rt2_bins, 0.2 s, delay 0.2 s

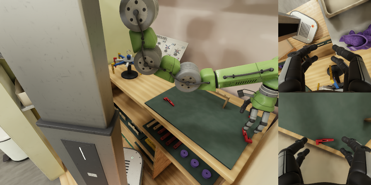R 45 -692 104, 0 0 -100, 96 -27 0, 92, tips 18 -54 147, 18 54 146, -18 53 147, -18 -54 147. L 337 170 157, 2 -5 -100, 91 41 0, 39, tips 18 27 147, 18 -27 146, -18 -27 147, -18 27 146. Base. Camera -433 -276 558, 79 12 -60, 16 -99 0

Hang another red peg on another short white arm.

0 128 128 107 128 128 128 69 128 128 128 128 128 128 128 128 128 128 128 128 128 128 128 128 128 128 176 128 128 128 128 128 128 128 128 128 128 128 128 128 128 128
